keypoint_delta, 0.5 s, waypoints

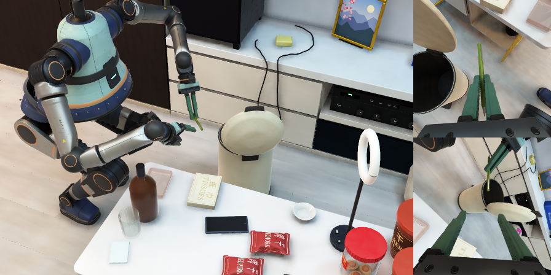R -87 1282 1466, 39 67 63, 73 -64 22, 67. L -62 1360 1680, 17 84 -52, -92 -6 -40, 9. Camera 1857, 0 66 75, 100 1 0

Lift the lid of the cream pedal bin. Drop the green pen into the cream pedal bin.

R472465435489508498509492505 L566553549526516534503516539
